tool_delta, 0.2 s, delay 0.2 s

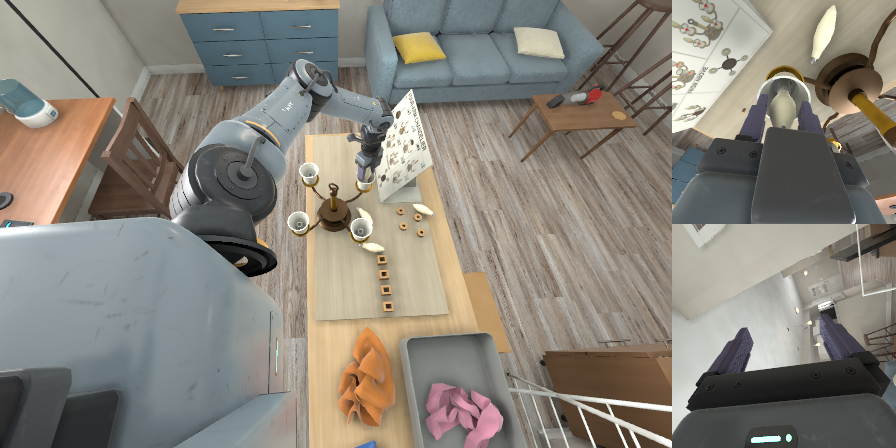R 452 241 -420, 98 -18 3, 16 95 26, 94. L 122 808 633, 0 100 0, -77 0 -63, 46. Base. Head 85 63. Camera 1801, 0 89 45, 100 0 0

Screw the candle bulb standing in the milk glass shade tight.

R500500500 L500500500500500395500 B500500500 E500500
